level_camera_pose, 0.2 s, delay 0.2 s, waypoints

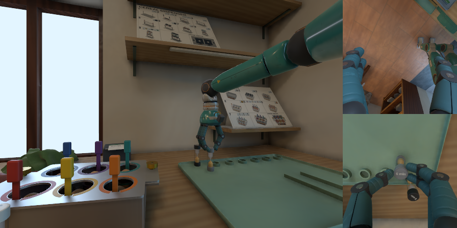R 159 132 571, 1 100 0, -96 1 -28, 23, tips 0 -20 145, 12 19 147, -12 21 146. L -429 -12 -330, 0 100 0, 70 0 72, 126, tips 0 75 145, 12 -74 147, -12 -74 147. Base. Head -46 0. Camera 231, 0 0 100, 100 0 0
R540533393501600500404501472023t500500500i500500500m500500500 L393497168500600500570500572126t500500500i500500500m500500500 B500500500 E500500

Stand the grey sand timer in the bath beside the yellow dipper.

R540533393501600500404501471004t500514494i500489496m500490497
